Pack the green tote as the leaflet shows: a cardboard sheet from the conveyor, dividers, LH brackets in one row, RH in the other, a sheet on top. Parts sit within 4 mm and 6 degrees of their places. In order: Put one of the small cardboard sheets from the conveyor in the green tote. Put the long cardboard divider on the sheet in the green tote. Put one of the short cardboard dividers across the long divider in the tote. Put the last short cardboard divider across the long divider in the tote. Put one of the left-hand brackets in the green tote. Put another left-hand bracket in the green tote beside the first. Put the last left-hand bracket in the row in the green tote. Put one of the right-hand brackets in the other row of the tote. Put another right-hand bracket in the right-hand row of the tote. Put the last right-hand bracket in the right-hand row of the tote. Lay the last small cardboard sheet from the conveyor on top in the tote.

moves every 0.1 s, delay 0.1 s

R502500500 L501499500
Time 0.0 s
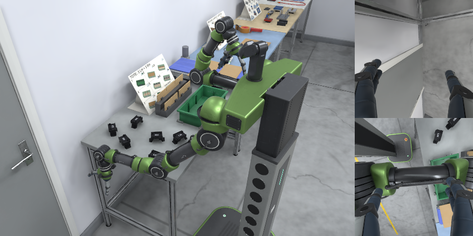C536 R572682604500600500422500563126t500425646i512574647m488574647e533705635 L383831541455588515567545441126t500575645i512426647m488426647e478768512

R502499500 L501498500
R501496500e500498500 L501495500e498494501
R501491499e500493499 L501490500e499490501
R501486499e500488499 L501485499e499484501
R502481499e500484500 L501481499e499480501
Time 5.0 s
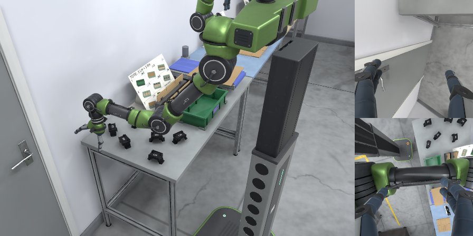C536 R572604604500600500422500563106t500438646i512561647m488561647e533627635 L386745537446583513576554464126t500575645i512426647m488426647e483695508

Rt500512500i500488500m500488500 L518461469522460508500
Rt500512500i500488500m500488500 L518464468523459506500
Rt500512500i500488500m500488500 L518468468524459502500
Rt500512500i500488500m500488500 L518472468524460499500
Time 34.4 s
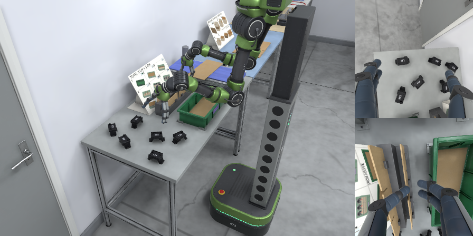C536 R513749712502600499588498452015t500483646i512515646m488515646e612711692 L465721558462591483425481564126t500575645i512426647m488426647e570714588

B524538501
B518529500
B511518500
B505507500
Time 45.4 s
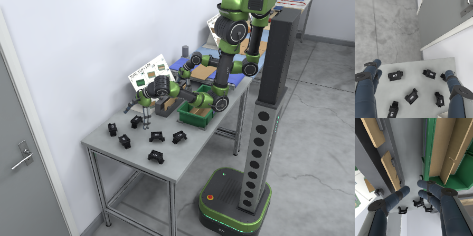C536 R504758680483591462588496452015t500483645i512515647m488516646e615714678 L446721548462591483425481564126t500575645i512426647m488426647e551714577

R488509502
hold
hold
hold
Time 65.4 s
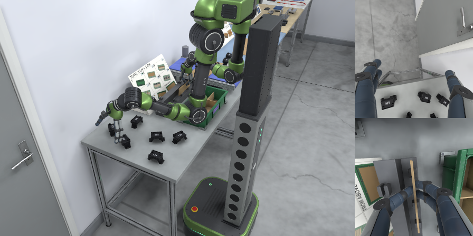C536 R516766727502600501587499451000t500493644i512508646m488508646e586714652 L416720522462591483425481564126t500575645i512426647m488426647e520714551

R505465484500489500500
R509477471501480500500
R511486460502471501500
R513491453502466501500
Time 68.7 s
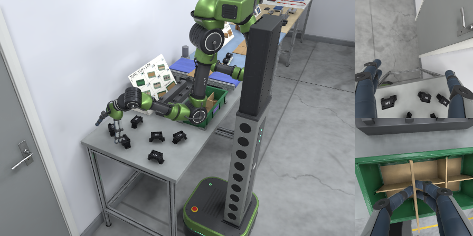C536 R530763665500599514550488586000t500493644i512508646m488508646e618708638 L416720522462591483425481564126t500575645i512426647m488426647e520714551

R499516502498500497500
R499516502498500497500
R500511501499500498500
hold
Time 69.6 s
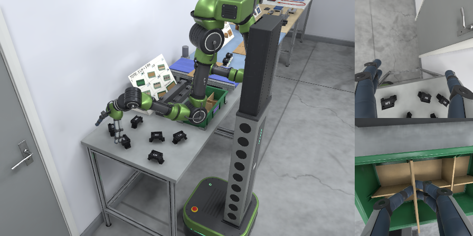C536 R530769665505599511549489586000t500493644i512508646m488508646e614709639 L416720522462591483425481564126t500575645i512426647m488426647e520714551

R500529500
R501531500
R501527500
R501521500
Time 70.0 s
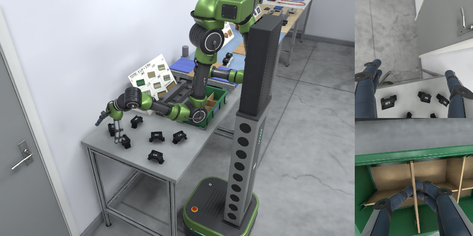C536 R530779665505599511549488586000t500493644i512508646m488508646e614710640 L416720522462591483425481564126t500575645i512426647m488426647e520714551

R501512500
hold
hold
hold
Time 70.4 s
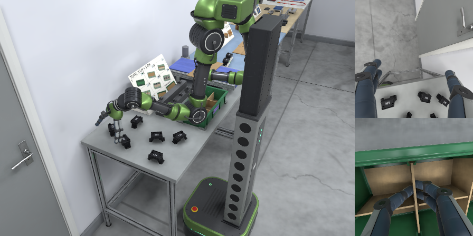C536 R529783665505599511549488586000t500493644i512508646m488508646e613710640 L416720522462591483425481564126t500575645i512426647m488426647e520714551

Rt500518491i500483491m500483491
Rt500506497i500494497m500494497
Rt500499500i500501500m500501500
Rt500498500i500502500m500502500
Rt500497500i500503500m500503500
Rt500496500i500504500m500504500
Rt500494500i500505500m500505500
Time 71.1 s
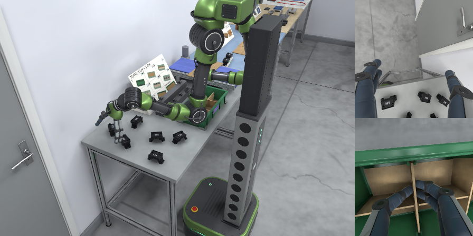C536 R530783665505599511549488586005t500489645i512511646m488511646e613710640 L416720522462591483425481564126t500575645i512426647m488426647e520714551

Rt500495501
Rt500496501
hold
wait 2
R501489500t500493500i500507500m500507500 L499502510500502499500t500492500i500509500m500509500
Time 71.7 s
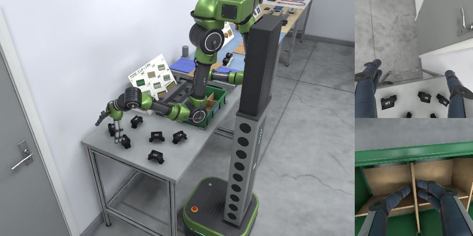C536 R530783665505599511549488586014t500484645i512515646m488515646e613710640 L416720522462591483425481564126t500575645i512426647m488426647e520714551

R501477501 L496504522500504497500t500488500i500512500m500512500
R501461503500499501500 L492507541500507494500t500489500i500511500m500511500
R501449506 L488508555499510492500t500489500i500511500m500511500
R502440514501499501500 L486506566499512490500t500489500i500511500m500511500
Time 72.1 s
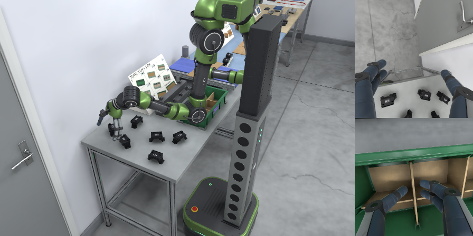C536 R530776665504599512549488586026t500478646i512521646m488521646e614709639 L414722528464592484427483567110t500564646i512437647m488437647e519713552

R503436522502500501500 L484503572500513490500t500489500i500511500m500511500
R503434529504503502500 L484500574501513490500t500498500i500502500m500502500
R504435533505505504500 L484500575501514490500t500487500i500510500m500510500
R504437537507508506500 L484503574501514490500t500499500i500500499m500500499
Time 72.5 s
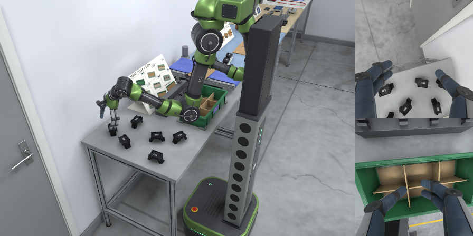C536 R530755671502599513549487586028t500477646i512522646m488522646e612710637 L409724551473595487436492576088t500553646i512448647m488448647e511712554

R505440540509509508500 L484508574502514490500t500488500i500509500m500509500
R504446543511507510500 L485516572502513490500t500502500i500499500m500499500
R505454544514504511500 L485524569503513491500t500502499
R505463546517498511500 L486534565503512492500
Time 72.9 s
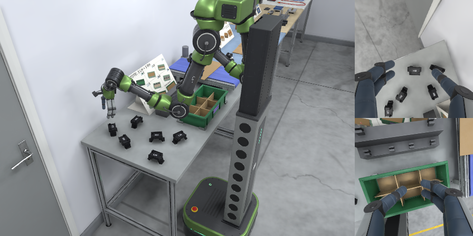C536 R531735685495597523558485580028t500477646i512522646m488522646e606711636 L404727577483598492449498586074t500545646i512454647m488454647e500709559

R505471546521491509500 L488542560503512493500
R505478546525483506500 L489550554503511494500
R505484544529476502500 L490555549503510495500
R505488541531471498500 L491560544503508495500
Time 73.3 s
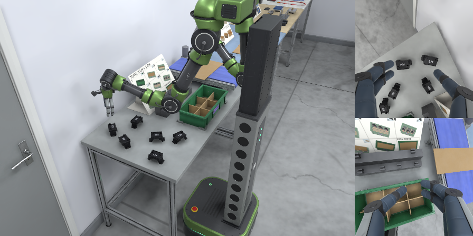C536 R532724701481589542554473580028t500477646i512522646m488522646e601712635 L399740598492600496461501592081t500550645i512451647m488451647e492706565

R506490538532467495500 L492561540503507496500
R506491534531465491500 L493557533502506497500
R507493531530464489500 L494550527502505498500
R508495529528463487500 L496538520502504498500
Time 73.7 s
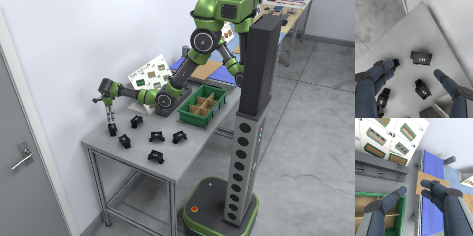C536 R533719717463569563517439577028t500477646i512522646m488522646e599711632 L396762614499600498471501596081t500550645i512451647m488451647e483700572

R509497529527462485500 L498527513
R509498529525461484500 L499515507
R508498531523461483500
R507499535521460484500
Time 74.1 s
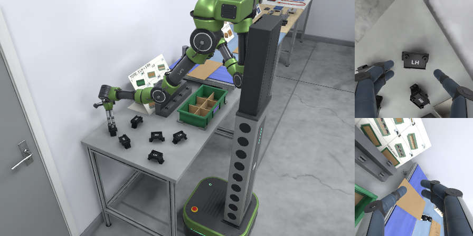C536 R535718727445557561475419553028t500477646i512522646m488522646e595712634 L395772619500600500473500596081t500550645i512451647m488451647e480697574

R507498538520460484500
R507498541519460486500
R506496542518461488500
R506495540517464491500 L501499499500501500500
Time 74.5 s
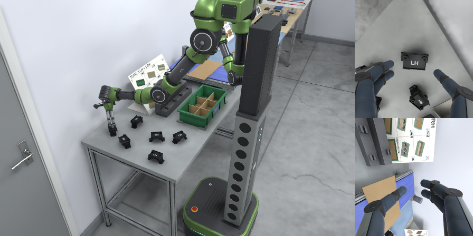C536 R537717738431556547446418519028t500477646i512522646m488522646e589714643 L395772619500600500473500596081t500550645i512451647m488451647e480697574

R506493537516468495500
R505493530515473498500
R505493525513477501500
R504494518512480503500
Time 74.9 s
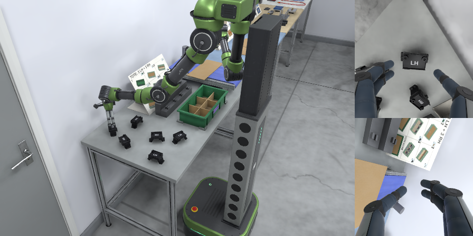C536 R538716751421554527440422481028t500477646i512522646m488522646e586714658 L395772619500600500474500597081t500550645i512451647m488451647e480697574

R503495513510483504500
R502497507507489504500
hold
hold
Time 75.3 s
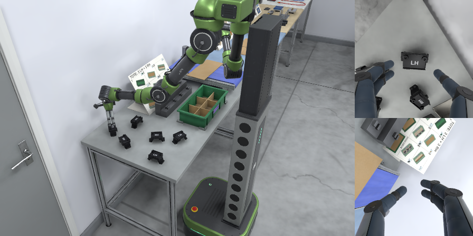C536 R539714756414548515450424459028t500477646i512522646m488522646e586714664 L395772619500600500474500597081t500550645i512451647m488451647e480697574

hold
hold
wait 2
R500500498 L500499499
hold
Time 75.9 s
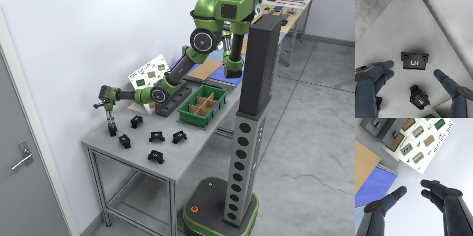C536 R539714756413548515451424458028t500477646i512522646m488522646e586714663 L395772619500600500474500597081t500550645i512451647m488451647e479697574

hold
hold
L501509499500499500500
R501499499 L501518500
L501527500500498500500
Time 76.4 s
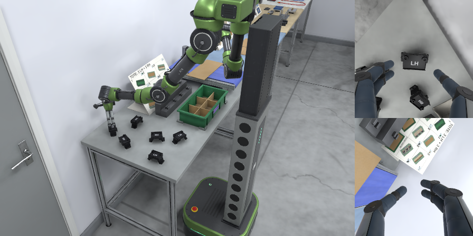C536 R539714756413548515451424458028t500477646i512522646m488522646e586714663 L395773618500600500474500596081t500550645i512451647m488451647e479696574

L500529500
L501527500
L500521500
L501513499
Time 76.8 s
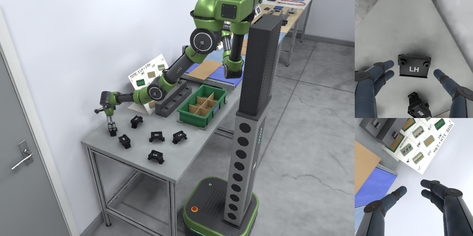C536 R539714756413548515451424458028t500477646i512522646m488522646e586714663 L395782619501600500472500596081t500550645i512451647m488451647e475693576

hold
hold
hold
hold
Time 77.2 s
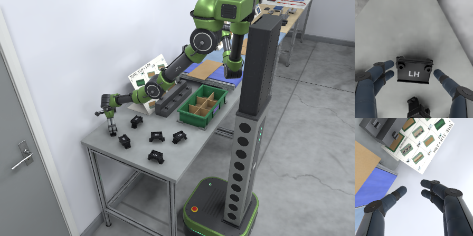C536 R539714756413548515451424458028t500477646i512522646m488522646e586714663 L395785619500600500472500596081t500550645i512451647m488451647e473691576

Lt500494501i500504500m500504500
hold
Lt500495500i500504500m500505500
Lt500496500i500505500m500505500
Lt500496500i500505500m500505500
Lt500495500i500505500m500505500
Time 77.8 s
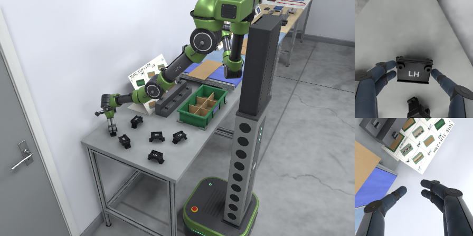C536 R539714756413548515451424458028t500477646i512522646m488522646e586714663 L395785619500600500472500596070t500544646i512457647m488457647e473691576

Lt500500499i500505500m500505500
Lt500498500i500502500m500502500
Lt500492499i500505499m500505499
Lt500485498i500508499m500508499
L501493499t500485498i500509499m500509499
L501482499t500485498i500511499m500512499
L510469502500502501500i500512499
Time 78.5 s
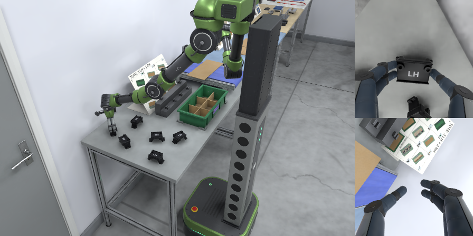C536 R539714756413548515451424458028t500477646i512522646m488522646e586714663 L394785619500600500472500596065t500541645i512459647m488459647e473692576

L524459506500504501500
L542456511500507500500
L557458515499510500500
L567464518499512500500
